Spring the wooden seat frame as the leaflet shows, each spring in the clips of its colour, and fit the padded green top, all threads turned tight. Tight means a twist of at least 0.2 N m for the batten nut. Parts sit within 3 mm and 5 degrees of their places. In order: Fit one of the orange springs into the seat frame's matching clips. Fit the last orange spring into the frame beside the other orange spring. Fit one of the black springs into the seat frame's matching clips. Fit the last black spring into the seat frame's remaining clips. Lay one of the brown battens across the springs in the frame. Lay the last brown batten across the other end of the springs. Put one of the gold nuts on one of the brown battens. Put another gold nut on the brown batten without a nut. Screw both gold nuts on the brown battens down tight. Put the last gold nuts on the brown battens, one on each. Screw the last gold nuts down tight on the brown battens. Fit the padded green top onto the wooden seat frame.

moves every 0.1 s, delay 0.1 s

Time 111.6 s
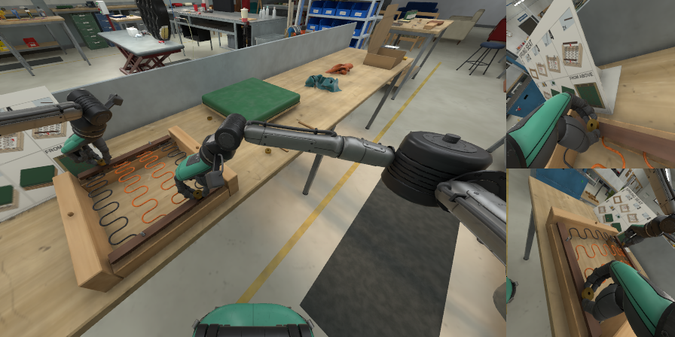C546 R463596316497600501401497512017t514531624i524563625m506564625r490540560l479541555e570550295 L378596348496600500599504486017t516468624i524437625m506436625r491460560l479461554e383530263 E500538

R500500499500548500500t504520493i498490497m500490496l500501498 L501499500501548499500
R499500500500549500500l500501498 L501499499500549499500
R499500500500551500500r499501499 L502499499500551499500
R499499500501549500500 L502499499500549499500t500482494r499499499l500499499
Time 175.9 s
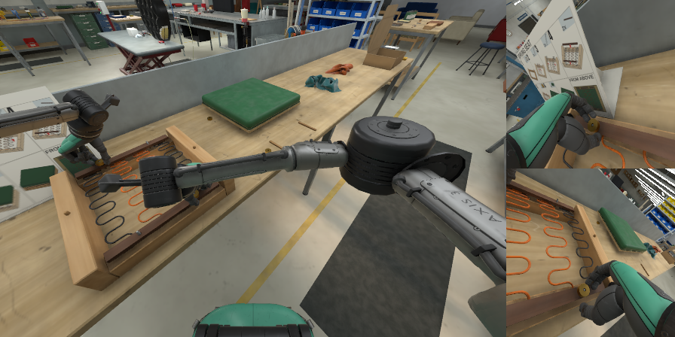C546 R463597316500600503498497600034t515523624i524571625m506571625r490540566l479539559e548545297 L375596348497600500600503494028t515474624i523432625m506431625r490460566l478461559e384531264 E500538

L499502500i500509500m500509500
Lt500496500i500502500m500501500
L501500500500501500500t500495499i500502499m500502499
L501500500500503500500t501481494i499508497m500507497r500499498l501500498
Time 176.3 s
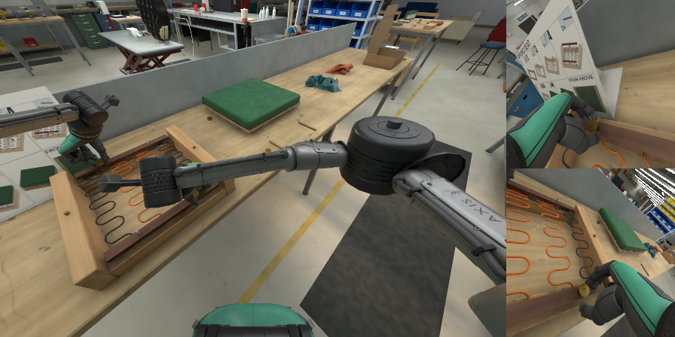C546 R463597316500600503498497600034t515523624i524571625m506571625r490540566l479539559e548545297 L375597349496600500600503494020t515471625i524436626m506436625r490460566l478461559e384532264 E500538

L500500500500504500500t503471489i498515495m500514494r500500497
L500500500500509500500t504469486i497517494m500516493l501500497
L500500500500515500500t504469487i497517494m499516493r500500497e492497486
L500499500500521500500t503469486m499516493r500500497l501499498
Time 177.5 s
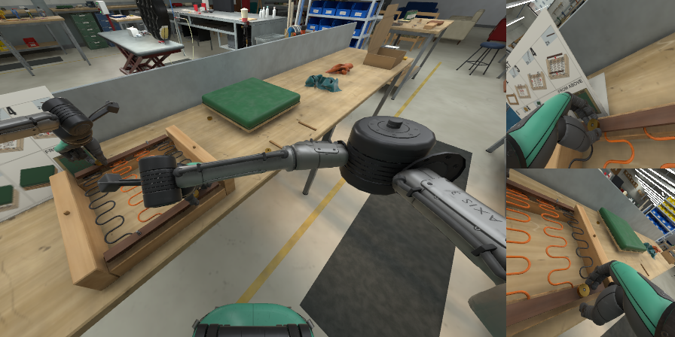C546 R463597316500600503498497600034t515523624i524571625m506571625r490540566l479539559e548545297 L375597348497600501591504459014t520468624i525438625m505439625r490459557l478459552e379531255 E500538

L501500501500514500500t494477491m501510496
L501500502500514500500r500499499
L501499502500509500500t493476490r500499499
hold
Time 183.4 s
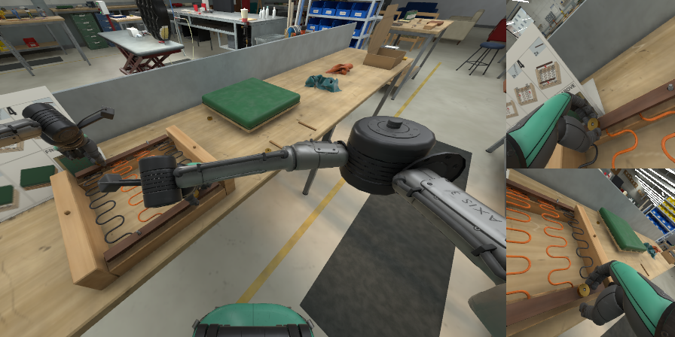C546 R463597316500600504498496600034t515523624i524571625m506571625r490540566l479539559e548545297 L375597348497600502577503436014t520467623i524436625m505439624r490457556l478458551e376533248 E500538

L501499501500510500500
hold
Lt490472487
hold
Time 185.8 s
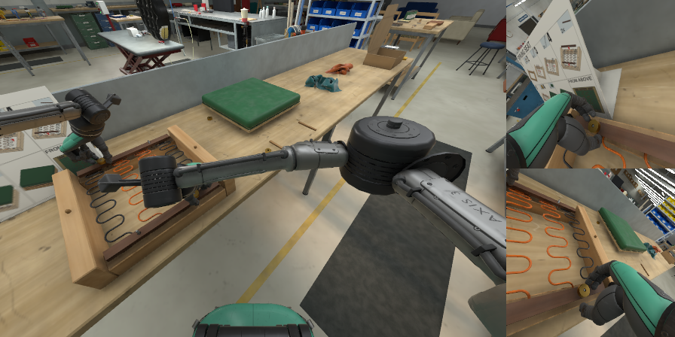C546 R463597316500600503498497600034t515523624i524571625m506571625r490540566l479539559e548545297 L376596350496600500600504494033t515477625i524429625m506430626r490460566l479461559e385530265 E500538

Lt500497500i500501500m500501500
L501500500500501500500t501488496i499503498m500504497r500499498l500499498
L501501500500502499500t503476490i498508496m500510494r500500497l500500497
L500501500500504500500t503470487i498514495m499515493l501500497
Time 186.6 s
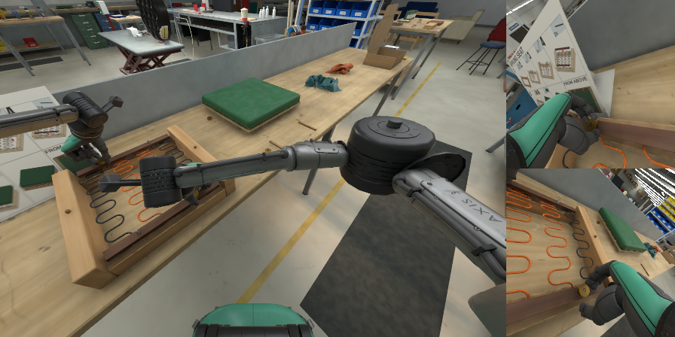C546 R463597316500600503498497600034t515523624i524571625m506571625r490540566l479539559e548545297 L376597350496600500598504481016t517468623i524437624m505437624r491460561l479460555e383531263 E500538

L500499501500515500500l500500498
L501499501t495471488m499513495r500499497l500499498
hold
hold
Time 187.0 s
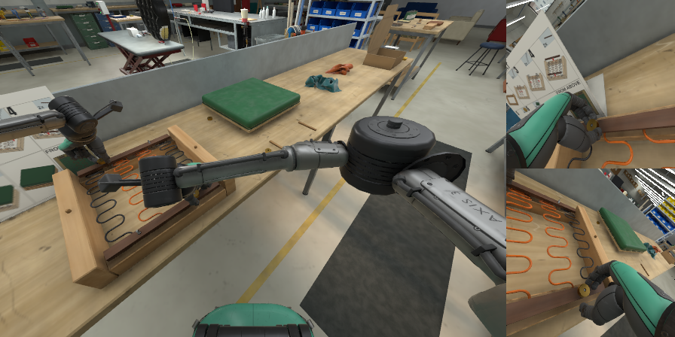C546 R463597316500600503498497600034t515523624i524571625m506571625r490540566l479539559e549545297 L376597350496600501592504460014t521467623i524437624m504438624r490460558l479460553e380531258 E500538

L500500500501506499500t494473488i498513496m501514493r499499499l500499499
L500500500500512499500
L500500500500514500500t493473488r499499499l500499499
L500500501500514500500
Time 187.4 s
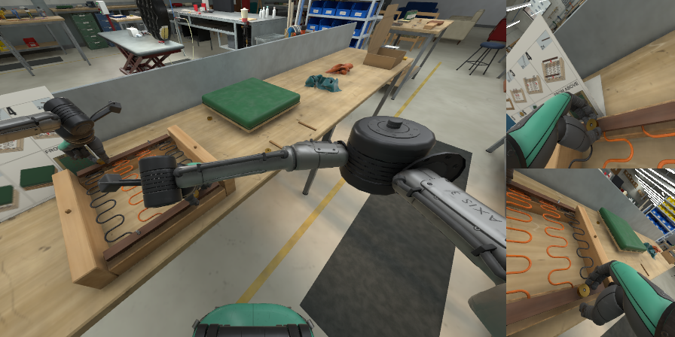C546 R463597316500600504498496600034t515523624i524571625m506571625r490540566l479539559e548545297 L376597350497600501587503451014t521467623i524437625m504438625r490459557l478459552e378532254 E500538

Lt492473487r500498499
hold
L501500502500501500500
hold
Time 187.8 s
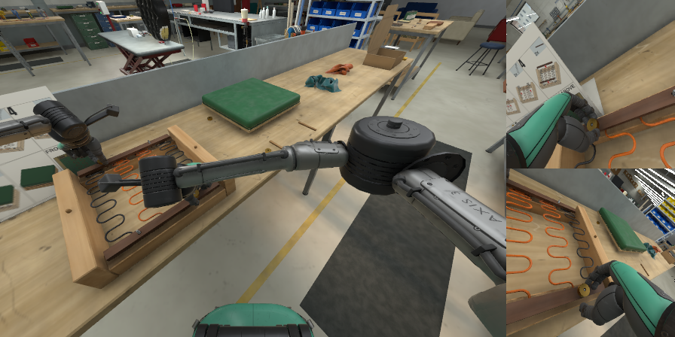C546 R463597316500600504498496600034t515523624i524571625m506571625r490540566l479539559e548545297 L376597350497600501582504443014t516467623i524437625m504439624r490457556l478458551e378532252 E500538

L501499502501502500500
L501499502501507500500
L501499502500512499500
L501500501500514499500
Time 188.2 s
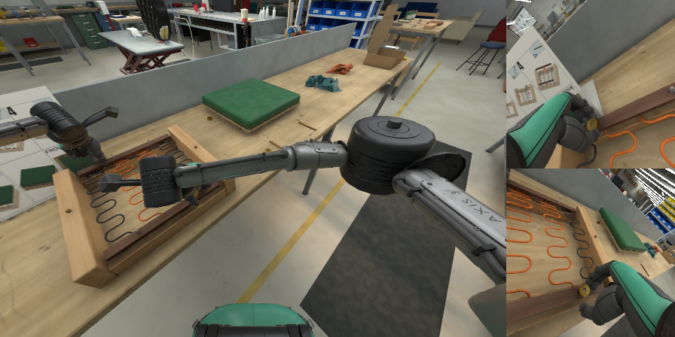C546 R463597316500600503498497600034t515523624i524571625m506571625r490540566l479539559e548545297 L376597350497600502577504436014t516467623i524436625m504439624r490457556l478458551e377533250 E500538

L501500501500514500500t495473488i498515494m502512494
L501499501500509500500
L501499501500504500500
hold
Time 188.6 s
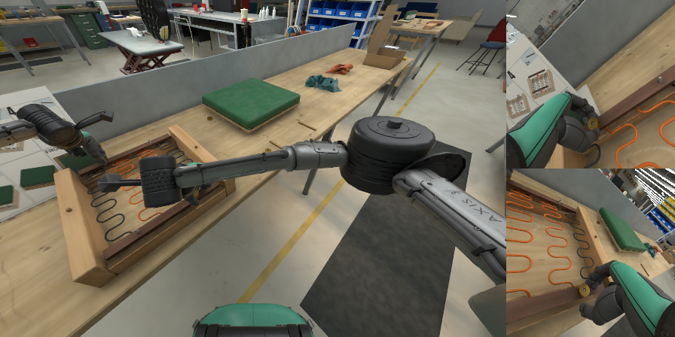C546 R463597316500600504498496600034t515523624i524571625m506571625r490540566l479539559e549545297 L376597350497600502568504427015t517467623i525435625m505439624r490457556l478458551e376533247 E500538

Lt500474489i496520494m500512495
Lt508478492i496520494
Lt514484494i496516495m499510496
Lt514485495i496515495
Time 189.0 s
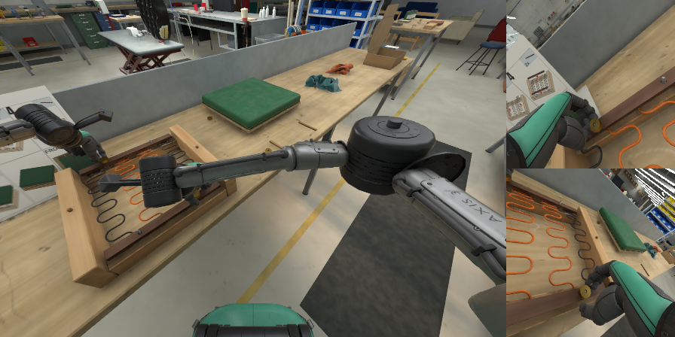C546 R463597316500600503498497600034t515523624i524571625m506571625r490540566l479539559e549545297 L376597350497600503568504427000t503454618i525438625m506444623r490457556l478458551e376533247 E500538

Lt513487496i496514496m499508497
Lt511490497i497513496m500506497
Lt509500501i498506498m500499500r500501502l501501502
Lt510515504i499496499m500489501r500502506l500501504
Lt509522505i500492500m500485502l501502508
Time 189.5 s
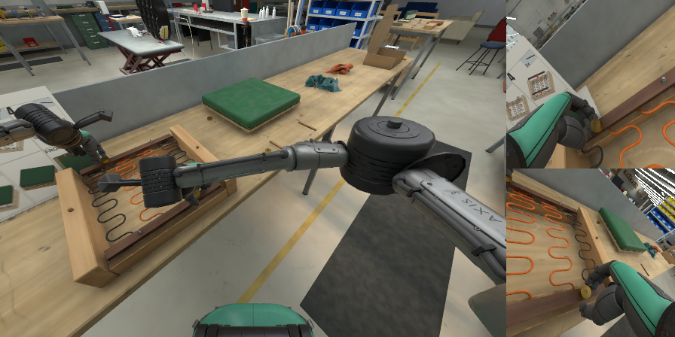C546 R463597316500600503498497600034t515523624i524571625m506571625r490540566l479539559e549545297 L376596350497600503567504426001t504456619i525437626m506443624r490458557l478459552e376533247 E500538

Lt510523505i500492500m500486502r500501504
Lt510517502i500494500m500493501r500500502
Lt504506501i499498500r500500502
Lt501500500r500500502
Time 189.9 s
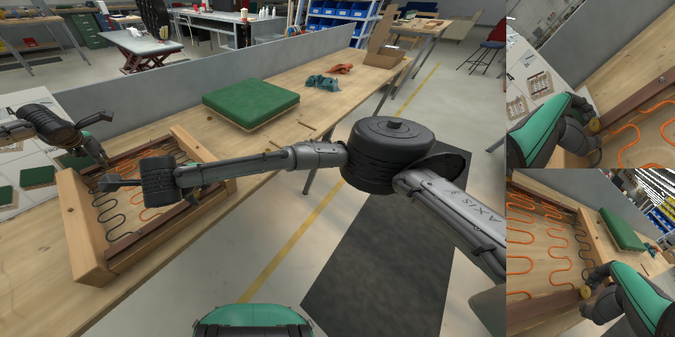C546 R463597316500600503498497600034t515523624i524571625m506571625r490540566l479539559e548545297 L376597350497600503567504426037t516480625i524428625m506429625r490459563l479460559e376533247 E500538

Lt498497500r500500502
Lr500500502
L500500500
Lt500499500r500501501
hold
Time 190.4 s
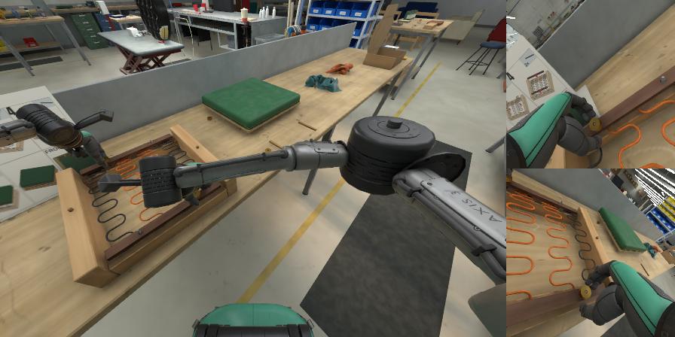C546 R463597316500600503498497600034t515523624i524571625m506571625r490540566l479539559e548545297 L376597350497600502568504426035t515478625i523428625m506429625r490459565l479460559e376533247 E500538

L500497500
L500491500
L500485500
L501481499
L501482499
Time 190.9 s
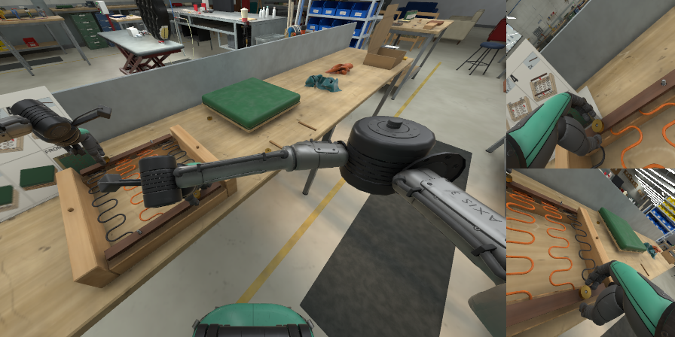C546 R463597316500600503498497600034t515523624i524571625m506571625r490540566l479539559e548545297 L376593350497600502568504426034t515478625i523428625m506429625r490460566l479460559e376533247 E500538

L500489500
hold
hold
hold
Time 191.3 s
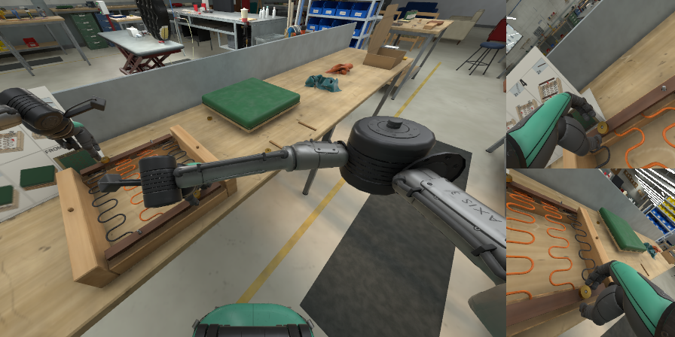C546 R463597316500600503498497600034t515523624i524571625m506571625r490540566l479539559e548545297 L376589350497600502568504426034t515478625i523428625m506429625r490460566l479460559e376532246 E500538

L501500501500498500500
L502501501500495500500e502495507
L503502502500492500500
L502503502500490500500
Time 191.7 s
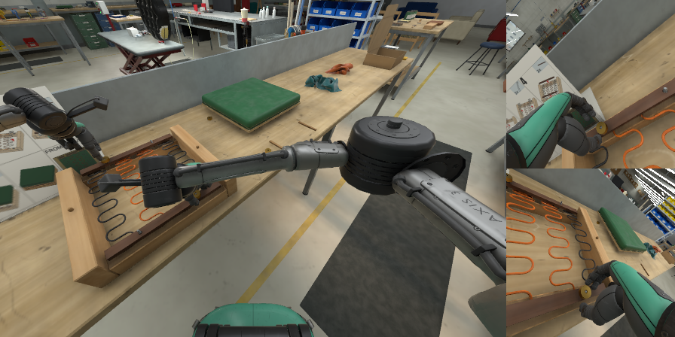C546 R463597316500600503498497600034t515523624i524571625m506571625r490540566l479539559e548545297 L377589350497600502572504431034t515478625i523428625m506429625r490460566l479460559e376531248 E500538

L502504502500489500500
L503503502500488500500
L503503502500489500500
L501504501500491500500
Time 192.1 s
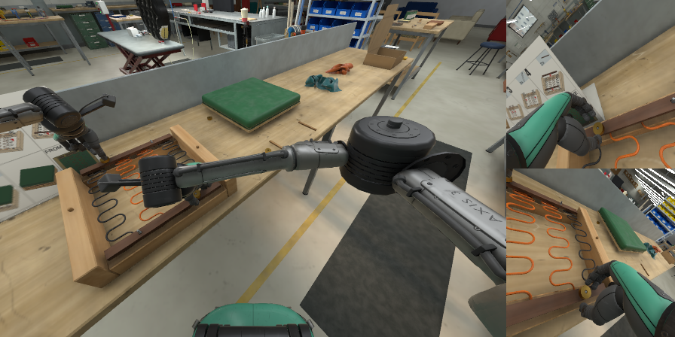C546 R463597316500600503498497600034t515523624i524571625m506571625r490540566l479539559e548545297 L378591351497600502582503442034t515478625i523428625m506429625r490460566l479460559e378530252 E500538

L500506500
L500508500500498500500
L500510499
L500509500
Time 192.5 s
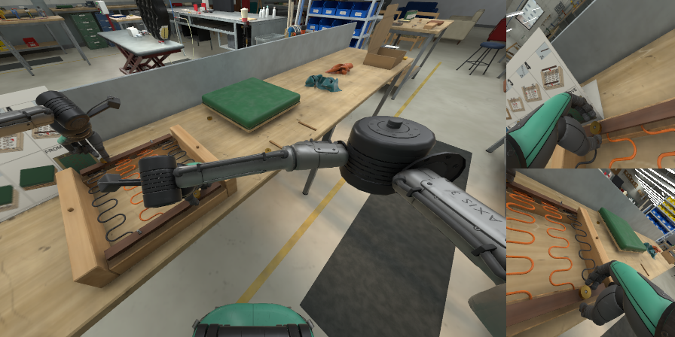C546 R463597316500600503498497600034t515523624i524571625m506571625r490540566l479539559e548545297 L378594351497600502585503448034t515478625i523428625m506429625r490460566l479460559e379531255 E500538

L500505500
hold
hold
L501500499
L501500500500499500500
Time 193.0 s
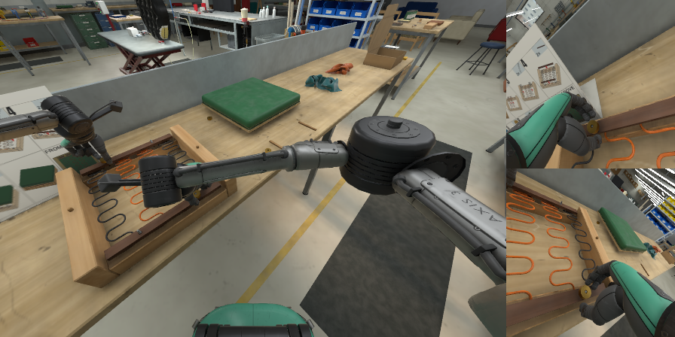C546 R463597316500600503498497600034t515523624i524571625m506571625r490540566l479539559e548545297 L378596351497600502585503448034t515478625i523428625m506429625r490460566l479460559e379531255 E500538

hold
L500500500500498500500
hold
L500500500500496500500
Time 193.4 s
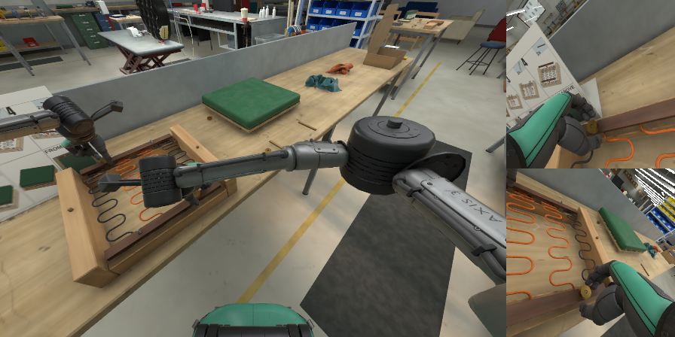C546 R463597316500600503498497600034t515523624i524571625m506571625r490540566l479539559e548545297 L378596351497600502586503450034t515478625i523428625m506429625r490460566l479460559e379531255 E500538

L500499500500488501500
L500499500500479501500
L500500501500471500500e516495527
L500500501500469500500
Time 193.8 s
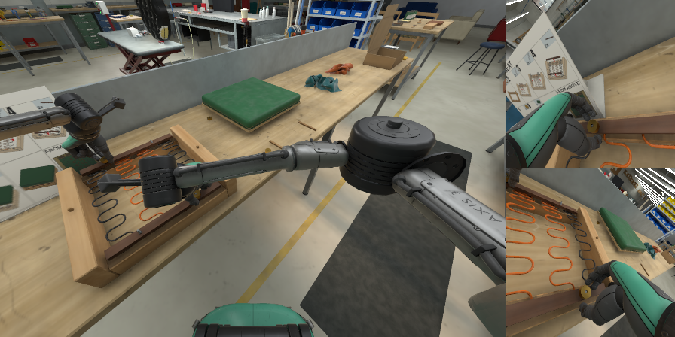C546 R463597316500600503498497600034t515523624i524571625m506571625r490540566l479539559e548545297 L378596351497600501597503476034t515478625i523428625m506429625r490460566l479460559e383530263 E500538

L500498501500479501500
hold
L500499499
hold
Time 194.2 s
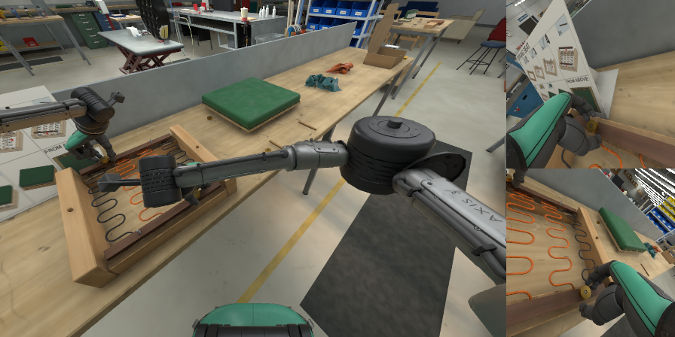C547 R463597316500600503498497600034t515523624i524571625m506571625r490540566l479539559e548544296 L378596351496600500600504494034t515478625i523428625m506429625r490460566l479460559e387530267 E500538

Lt500497500i500503500m500503500
L500501500t500491500i500508500m500509500
L500502500t500488500i500512500m500512500
Lt500495499i500502499m500502499
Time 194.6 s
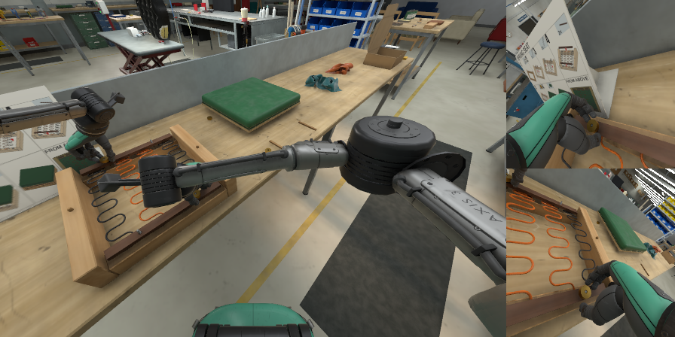C546 R463597316500600503498497600034t515523624i524571625m506571625r490540566l479539559e548544297 L378596351496600500600504494024t515473625i523433626m506434626r490460566l479460559e386530267 E500538

L500500500500501500500t501487496i499505498m500505497r500500498l500500498
L500501500500502500500t502477490i499509496m500510494r500500497
L500500500500504500500t503470487i498514495m499515493l500500497
L500499500500509500500r500500497
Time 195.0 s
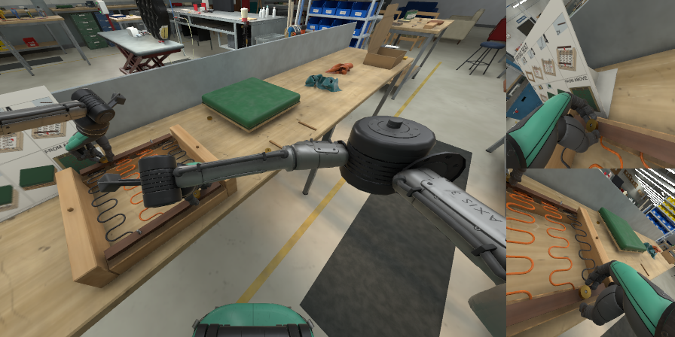C546 R462597316500600503498497600034t515523624i524571625m506571625r490540566l479539559e548544297 L378597351496600500599504491017t515468623i524437624m506435624r490460563l479460557e386530267 E500538

L500499500500515500500t504470487i498514495m499516493r500500497l501499498
L500499500500520499500m500515494l501499498
L500499500500522500500t501471487r500500497l501499498
L501499500500515500500l500500498
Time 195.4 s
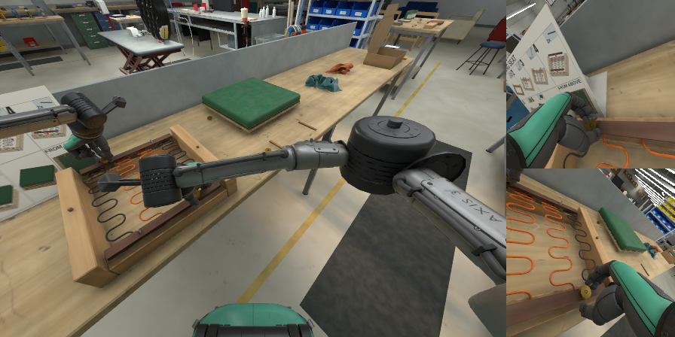C546 R463597316500600503498497600034t515523624i524571625m506571625r490540566l479539559e548544297 L378597351496600501594504465014t520467623i524438624m505437624r490460560l479459555e382531260 E500538

hold
Lt496473488r500499498l500500498
hold
L500499500500502500500
L500499500500506500500t494473488r500499499l500499499
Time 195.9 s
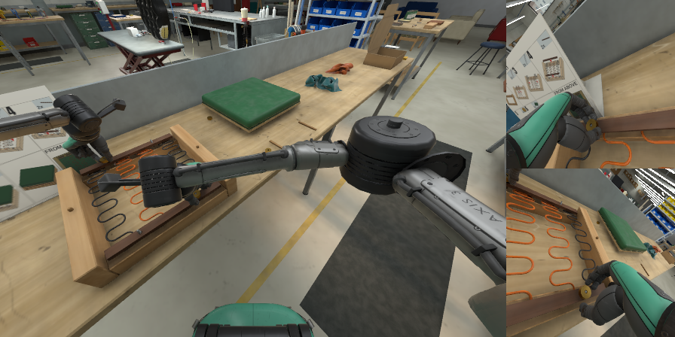C546 R463597316500600503498497600034t515523624i524571625m506571625r490540566l479539559e548544297 L378597351496600501592504461014t520466623i524438624m505437624r490459558l479459552e381531259 E500538

L500499500501511500500
L501499500501514500500
L500499500500514499500t493473488i498512496m501515493r499499499
L500499500500510499500
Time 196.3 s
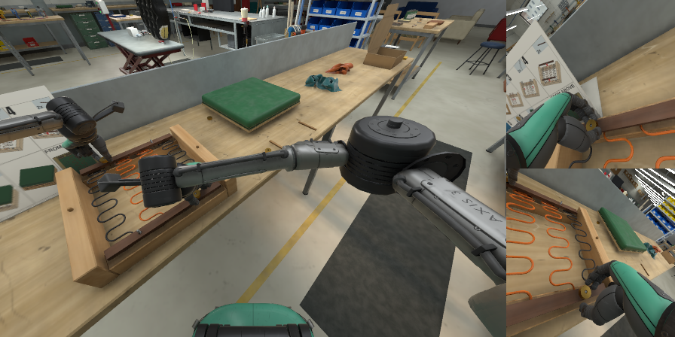C546 R463597316500600503498497600034t515523624i524571625m506571625r490540566l479539559e548544297 L378597351496600502585504447013t521466623i524439624m504437625r490458557l478458551e379532254 E500538

L501499500500504500500t490473488r499499499l500500499
hold
Lt489474488i498510496
Lt491480490i500501499m500519491r500499500
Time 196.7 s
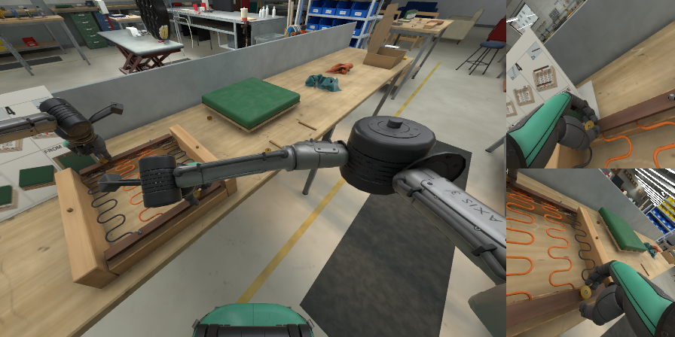C547 R463597316500600503498497600034t515523624i524571625m506571625r490540566l479539559e548544296 L378596352497600502581504442006t519461622i523446622m506435625r490458556l478458551e379532254 E500538

Lt492484492i500501499m500518492
hold
L498500498t491484493i499501500m498517493
Lt492482492i499503500m498518492
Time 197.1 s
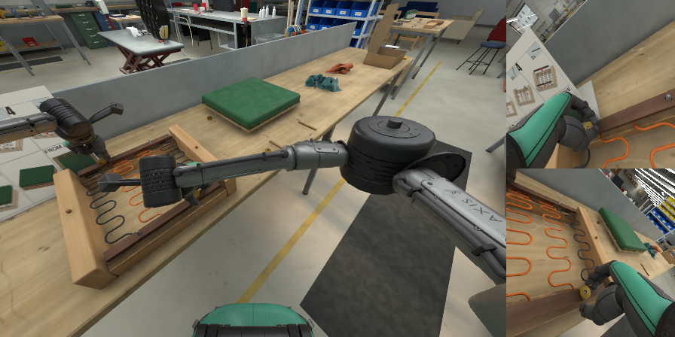C547 R463597316500600503498497600034t515523624i524571625m506571625r490540566l479539559e548544296 L379596352497600502581504442004t516461622i522448620m508436625r490457556l478458551e379532254 E500538

Lt496484494m498516494
Lt498487495m499514494
Lt505485494i500501500m499511496
Lt505490496m499508497
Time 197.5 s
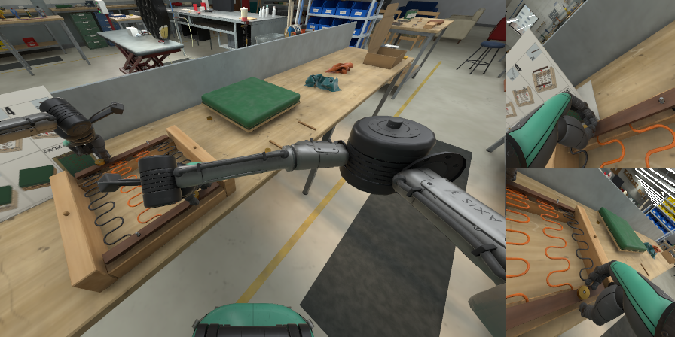C547 R462597316500600503498497600034t515523624i524571625m506571625r490540566l479539559e548544296 L378596352497600502581504442000t512455620i522449622m506442624r490457556l478458551e379532254 E500538

Lt504495498i500501500m500506498
Lt503498500i500500501m500504499
Lt503500501i501499501m500503499
R500500500500499500500t500502500i500497500m500498500 Lt502503502i501498501m500502500
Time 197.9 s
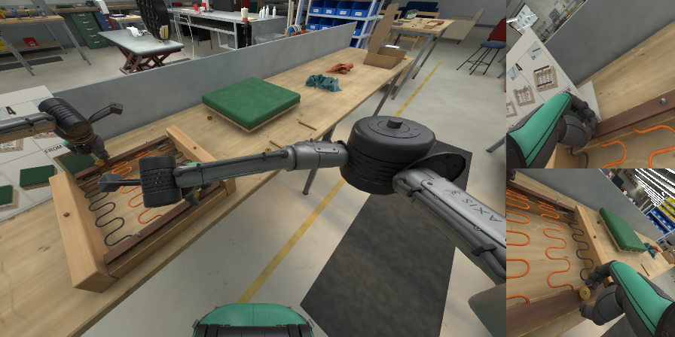C546 R463597316500600503498497600034t515523624i524571625m506571625r490540566l479539559e548544297 L378596352497600502581504442000t514454620i522446623m506443624r490457556l478458551e378532254 E500538

R499499499500492500500t500503500i500498500m500499500 Lt502504502m500501500l501500501
R497499498500485500500t500510498i499495499m500496499r500500498l500500499e511495501 Lt501510503i501496502m500497501r500502506l501502506
R497498499500482500500t499500500i500499500m501500500r500500501l500500501 Lm500497501
R497498499500481500500t500506499i499496499m500497499r500500499l500500499 Lm500497501
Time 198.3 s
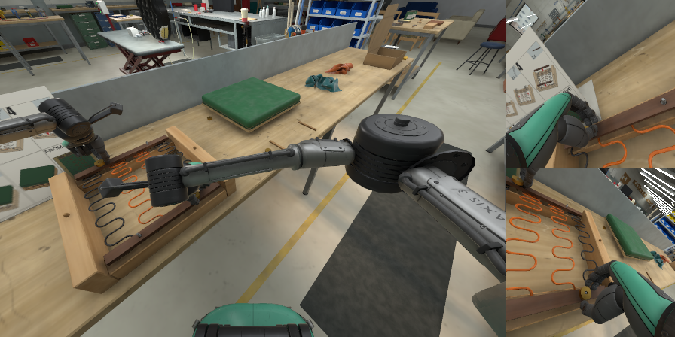C546 R462597315500600503484497599025t515528623i524568625m506569624r490540565l479539559e551544297 L378597352497600502581504442004t515461623i524443625m506442625r490458559l479460554e378532254 E500538

R497499499500481500500t501510498i499494499m500495499r500500497l501500497 Li500499500r500500502
R497499499500482500500t500497501i500501500m500500501r500500501l501500500 Lt499503501m500501500r500500502l500500502
R498499500500489501500i501503501r500500502l500500502 Lt499504501m500501500r500500502
R499499500t500493502i501504501r500500502l500500502 Lr500500502
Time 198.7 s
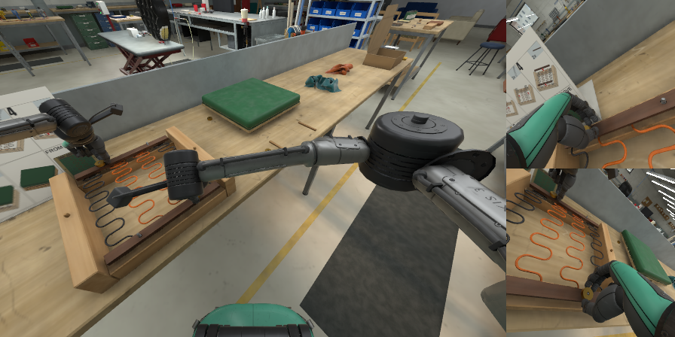C546 R460597315499600503459497591023t515529624i523566625m506566625r490540565l479539558e556543297 L378597352497600502582504442007t515463624i524441625m506441625r490459563l478461557e378532254 E500538

Rt500497500r500500501 Lt499504501r500500502l501500502
Ri500501500 Lt499504501
Rt500505500i500496500m500497500 Lt499505501r500501501
R500501500t500507500i500494500m500495500 Lr500501501
R500502500t500510500i500494500m500495500e499497501
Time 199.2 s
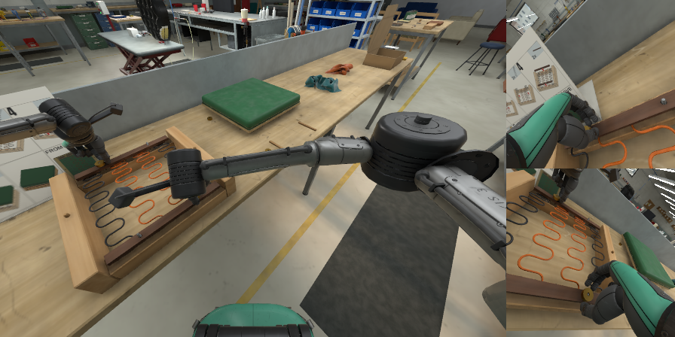C546 R460597315498600503458496591028t515525624i524569626m506568625r490540566l479539559e557543297 L378597352497600502582504442008t515464624i524441625m506441625r490459565l479461560e378532254 E500538

Rt500505500i500494500m500495500
R500501500500501499500t501505499i499496499m500497499
R500501500500502499500t502518494i498491497m499492496r500500497l500501498
R500501500500505500500t504529488i497486495m499487494l500500497 Lt500503501
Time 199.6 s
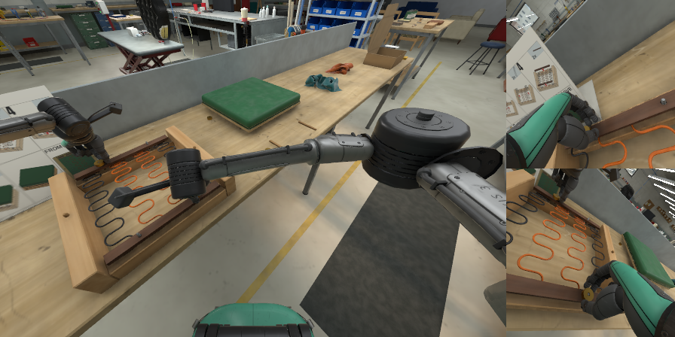C546 R460597315499600503458496591019t514529625i524563626m506564626r490540566l479539559e557542297 L378596351497600502582504442010t515466624i524441625m506441625r490460566l479461560e378532254 E500538

R500500500500511500500t504529488i498486495m499487494r500500497l501500497
R499500501500517500500t505530487i498484494m500485494r500500497l501501498
R499500501500522500500r500500497l501501498
R499500501501524500500t508530488l500500498
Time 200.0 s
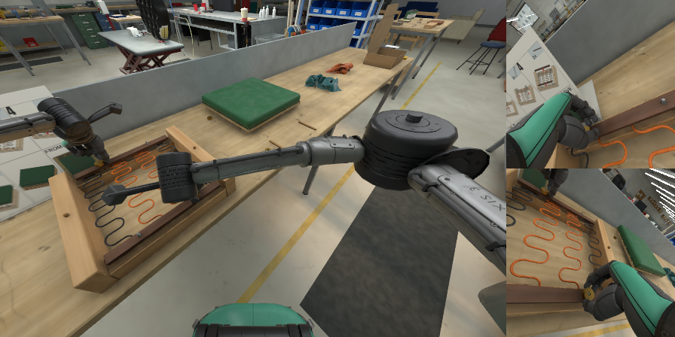C546 R460597315499600503476497597016t511531624i524562625m507563625r491540562l479540556e551543297 L378596351497600502582504442010t515466625i524441625m506441625r490460566l479461560e378532254 E500538

R499499501501516500500t510529488i497486495r500500497l500500498
R500499501500507500500t512528489i497488496l500500498 Lt500502500
R501500501t512527490i497490496m498485493r500501497l500501498
Rt506524491i498491497l500501498
